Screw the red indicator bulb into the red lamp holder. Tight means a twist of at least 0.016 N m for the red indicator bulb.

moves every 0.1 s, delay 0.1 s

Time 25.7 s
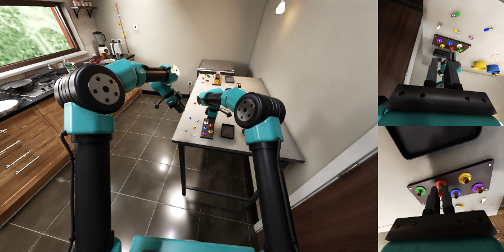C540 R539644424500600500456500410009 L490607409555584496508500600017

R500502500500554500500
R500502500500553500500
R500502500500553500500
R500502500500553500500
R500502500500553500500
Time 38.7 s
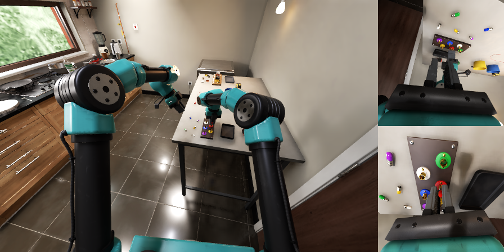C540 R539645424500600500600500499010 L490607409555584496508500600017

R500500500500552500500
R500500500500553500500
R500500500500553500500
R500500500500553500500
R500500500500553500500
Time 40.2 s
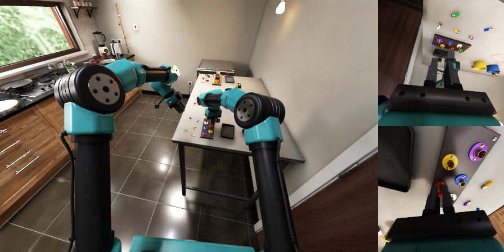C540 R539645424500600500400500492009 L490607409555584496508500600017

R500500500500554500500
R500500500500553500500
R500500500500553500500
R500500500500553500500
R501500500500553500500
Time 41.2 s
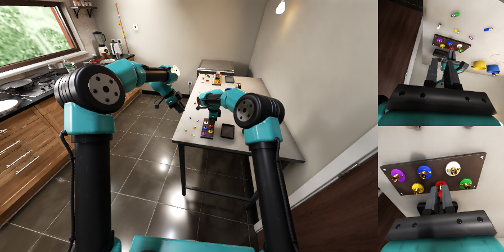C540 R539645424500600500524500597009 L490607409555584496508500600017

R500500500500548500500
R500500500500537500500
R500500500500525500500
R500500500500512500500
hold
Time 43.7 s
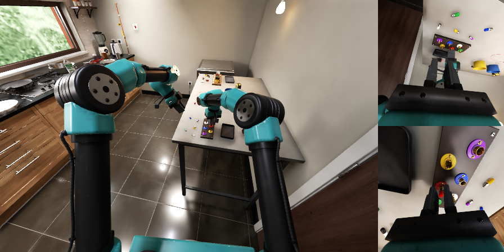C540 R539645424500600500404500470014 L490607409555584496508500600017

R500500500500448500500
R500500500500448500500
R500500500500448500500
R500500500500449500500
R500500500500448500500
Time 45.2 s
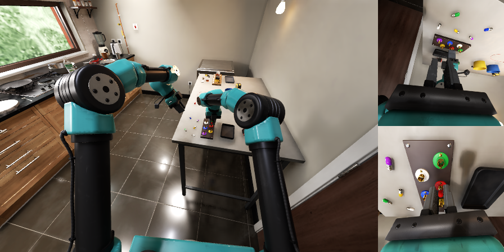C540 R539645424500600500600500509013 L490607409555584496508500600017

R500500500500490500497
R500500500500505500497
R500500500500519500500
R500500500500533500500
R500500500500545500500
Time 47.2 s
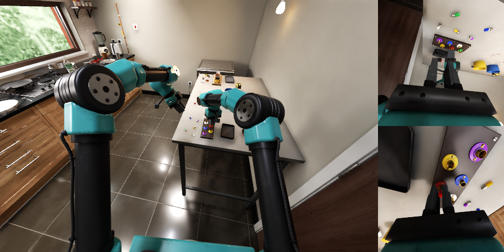C540 R539646424500600500401500483009 L490607409555584496508500600017

R500500500500553500500
R500500500500553500500
R500500500500553500500
R500501500500553500500
R500501500500553500500
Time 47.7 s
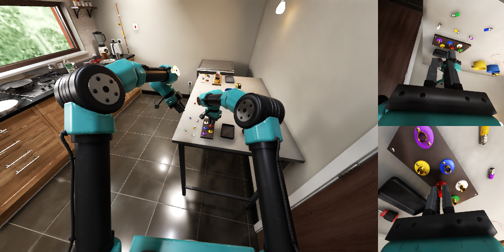C540 R539646424500600500439500579009 L490607409555584496508500600017

R500501500500553500500
R500500500500554500500
R500500500500554500500
R500500500500553500500
R500500500500553500500
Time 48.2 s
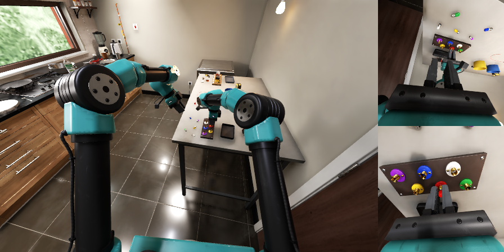C540 R539646424500600500525500597009 L490607409555584496508500600017

R500500500500547500500
R500500500500538500500
R500500500500526500500
R500500500500512500500
hold
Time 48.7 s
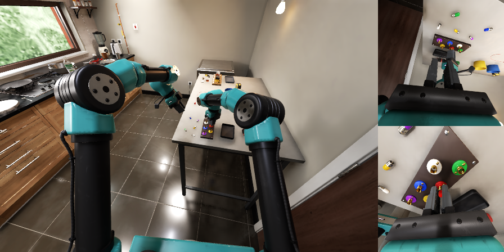C540 R539646424500600500582500558009 L490607409555584496508500600017

hold
R500500500500498500505
R500500500500495500500
R500500500500487500500
R500500500500477500500
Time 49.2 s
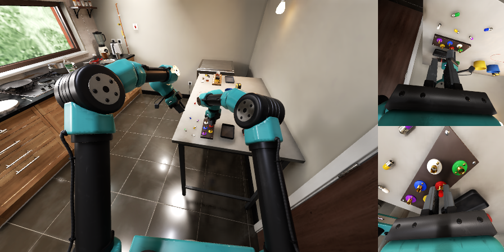C540 R539646424500600500576500565014 L490607409555584496508500600017

R500500500500464500500
R500500500500454500500
R500500500500450500500
R500500500500449500500
R500501500500449500500
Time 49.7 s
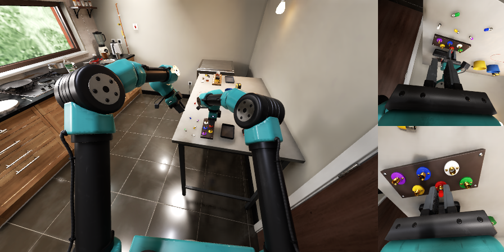C540 R539646424500600500503500600014 L490607409555584496508500600017

R500501500500449500500
R500500500500449500500
R500499500500448500500
R500500500500449500500
R500500501500449500500
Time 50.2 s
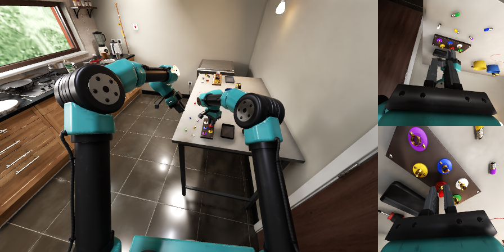C540 R539646424500600500426500567014 L490607409555584496508500600017

R501500500500449500500
R501500500500449500500
R500500500500449500500
R499500500500450500500
R500500500500460500500
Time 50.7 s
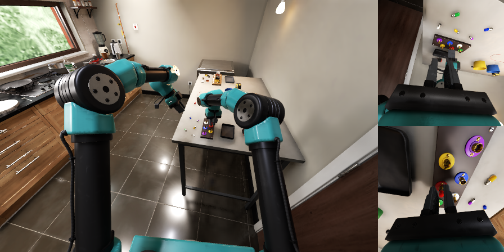C540 R539646424500600500405500469014 L490607409555584496508500600017

R500500500500471500500
R500500500500482500500
R500500500500492500500
hold
hold
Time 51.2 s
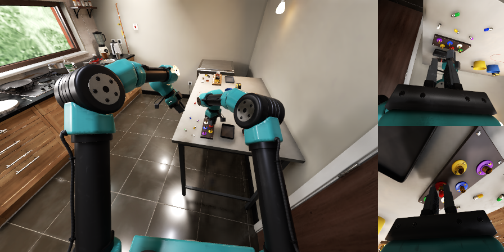C540 R539646424500600500419500442014 L490607409555584496508500600017

R500500500500500500497
hold
R500500500500500500497
hold
R500500500500500500497
hold
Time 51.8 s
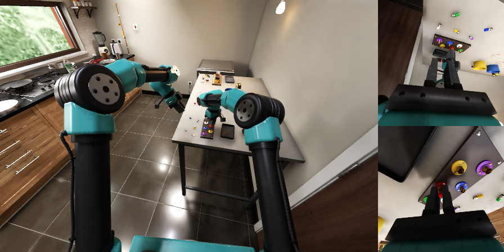C540 R539646424500600500419500442009 L490607409555584496508500600017

R500500500500502500500
R500500500500511500500
R500500500500522500500
R500500500500536500500
R500500500500547500500
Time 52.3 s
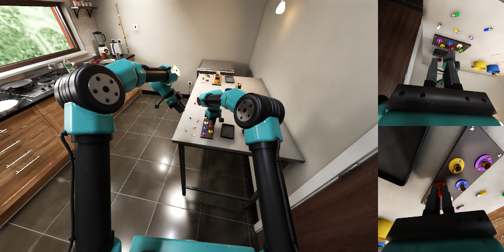C540 R539646424500600500410500456009 L490607409555584496508500600017

R500500500500551500500
R500500500500552500500
R500500500500552500500
R500500500500552500500
R500500500500552500500
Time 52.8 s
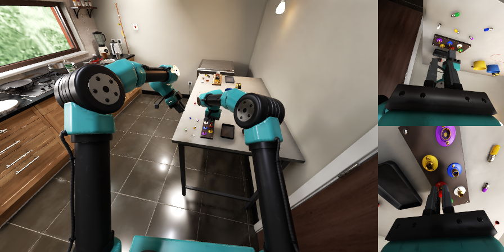C540 R539646424500600500411500546009 L490607409555584496508500600017

R500500500500552500500
R500500500500552500500
R500500500500552500500
R500500500500553500500
R500500500500552500500
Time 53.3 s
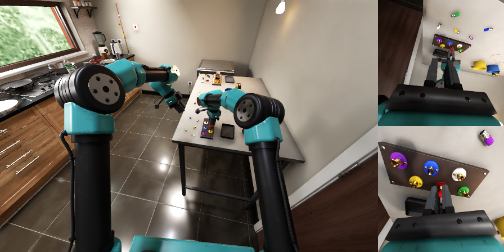C540 R539646424500600500489500599009 L490607409555584496508500600017

R500500500500552500500
R500500500500551500500
R500500500500541500500
R500500500500530500500
R500500500500516500500
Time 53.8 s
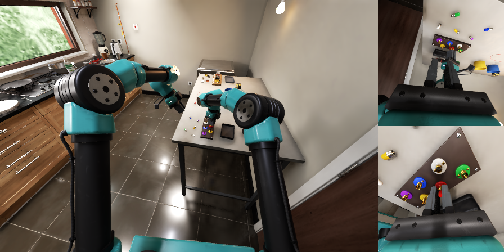C540 R539646424500600500572500570009 L490607409555584496508500600017

R500500500500506500500
hold
hold
R500500500500500500507
hold
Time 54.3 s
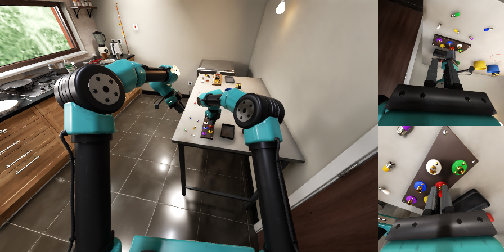C540 R539646424500600500581500558009 L490607409555584496508500600017

hold
hold
R500499500500500500529
R500495500
R500490500
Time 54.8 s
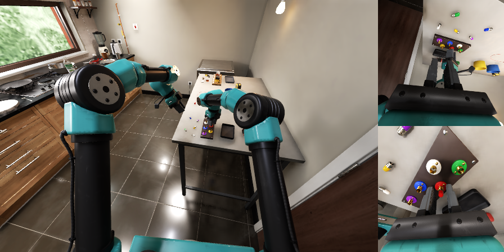C540 R539645424500600500581500558034 L490607409555584496508500600017

R500484499
R500479497
R500471493
R500464490
R499461490
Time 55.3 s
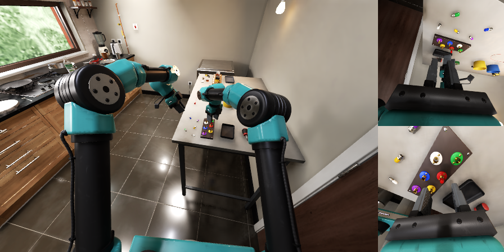C540 R539634422500600500581500558045 L490607409555584496508500600017

R499462490
R499470492
R499481495
R500492498
hold
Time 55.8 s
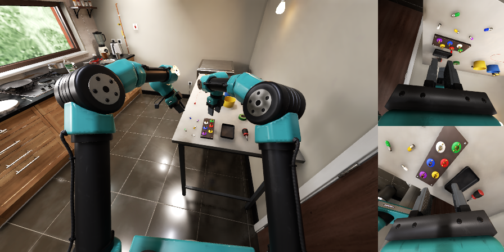C540 R538618418500600500581500558045 L490607409555584496508500600017

R500500500
hold
R500500500
hold
hold
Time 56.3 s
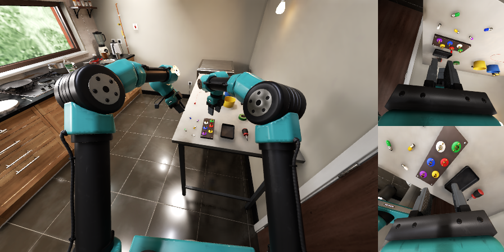C540 R538618418500600500581500558045 L490607409555584496508500600017

hold
hold
hold
hold
hold
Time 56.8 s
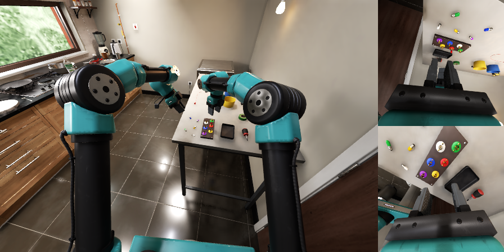C540 R538618418500600500581500558045 L490607409555584496508500600017

done
